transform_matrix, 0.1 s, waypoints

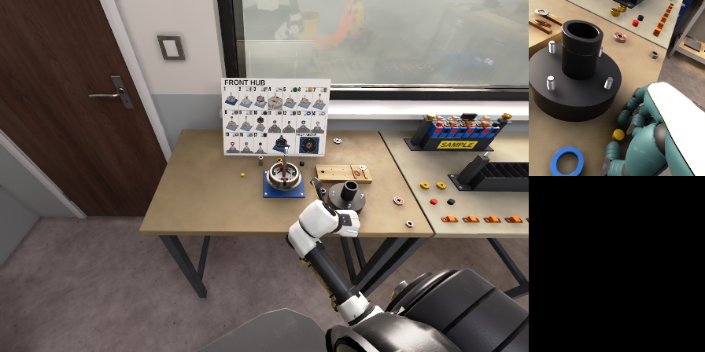R 317 -437 -1, 30 -17 -94, -36 -93 5, 13, tips 17 27 106, 17 67 108, 6 43 74, -10 40 66, -22 39 59. Base. Head -27 46. Camera 67 -41 653, 61 -31 -73, -45 -89 0
matrix: 0.884 -0.362 0.296 0.317 -0.325 -0.931 -0.167 -0.437 0.336 0.052 -0.940 -0.001; gripper: 0.013; thumb: 0.017 0.027 0.106; index: 0.017 0.067 0.108; middle: 0.006 0.043 0.074; ring: -0.010 0.040 0.066; little: -0.022 0.039 0.059
base: 0.000 0.000 0.000
head: -0.472 0.804

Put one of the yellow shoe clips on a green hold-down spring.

matrix: 0.884 -0.354 0.306 0.313 -0.316 -0.934 -0.166 -0.436 0.345 0.050 -0.937 0.015; gripper: 0.012; thumb: 0.017 0.028 0.106; index: 0.017 0.066 0.107; middle: 0.006 0.043 0.075
base: 0.000 0.001 0.000
head: -0.475 0.804
